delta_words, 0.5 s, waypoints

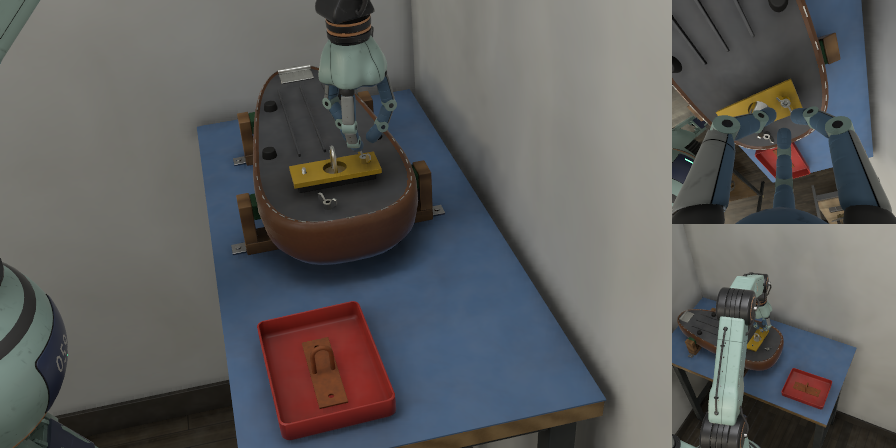R -23 584 1057, 0 100 0, 73 0 -68, 20, tips 0 -19 147, 15 9 147, -15 9 146. Base. Camera 767, -5 57 82, 100 10 0

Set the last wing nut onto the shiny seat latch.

R left 32 up 3 near 62 ccw 51 close 1t500502500i500500500m500500500
